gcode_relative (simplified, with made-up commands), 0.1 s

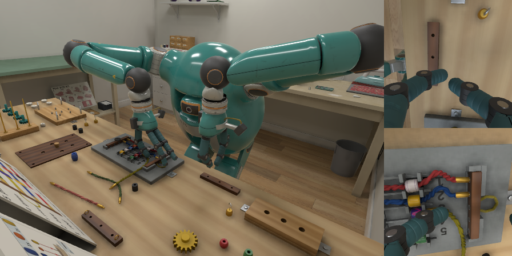R 400 22 33, 0 13 -99, 1 99 13, 83, tips 0 -8 143, 12 102 130, -12 82 143. L 381 243 93, -7 0 -100, 100 0 -7, 48, tips 0 9 145, 12 -9 146, -12 -103 128. Base. Camera 851 517 434, -73 -54 -42, -60 80 4

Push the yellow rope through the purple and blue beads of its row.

T1 G91 G1 X-0.2 Y-0.8 Z3.8 A0.0 B0.0 C0.0 S85.1
T2 G91 G1 X0.0 Y0.0 Z0.0 A0.0 B0.0 C0.0 S48.4
